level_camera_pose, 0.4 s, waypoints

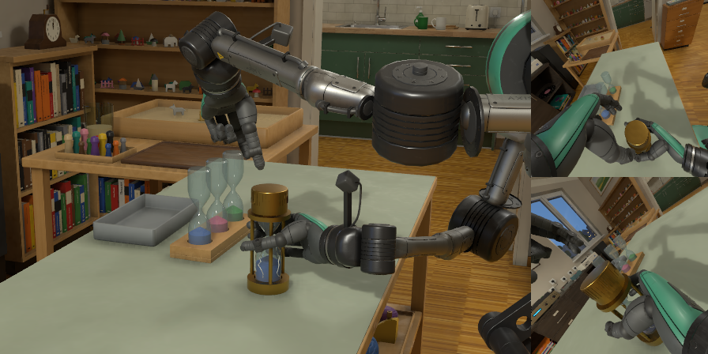R -15 394 1174, -97 22 10, 10 -1 100, 71, tips 15 8 124, 20 99 126, 4 90 125, -12 90 122, -28 99 105. L -13 258 1167, 32 95 3, 14 -1 -99, 76, tips 15 -2 124, 24 -92 125, 6 -93 125, -10 -40 66, -21 -39 60. Base. Camera 477, 0 24 97, 100 -1 0
R496599543403522510510499600071t500500500i500500500m500500500r500500500l500500500 L497564542532595503514499401076t500500500i500500500m500500500r500500500l500500500 B500500500

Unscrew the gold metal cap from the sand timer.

R495599544403522509510499600062t500506500i500505498m500492500r500492500l500497502 L497565542532595503514499401076i500499500m500499500r499500500l501500500
